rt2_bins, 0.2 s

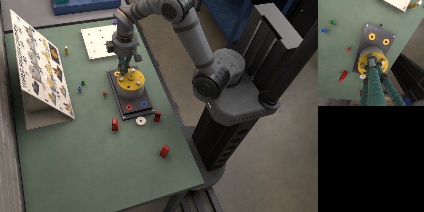R 413 -202 114, 0 0 -100, -47 -89 0, 7. Base. Camera 679 626 1138, -28 -49 -82, -93 33 12

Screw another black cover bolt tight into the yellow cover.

0 128 128 128 128 128 37 255 128 128 128
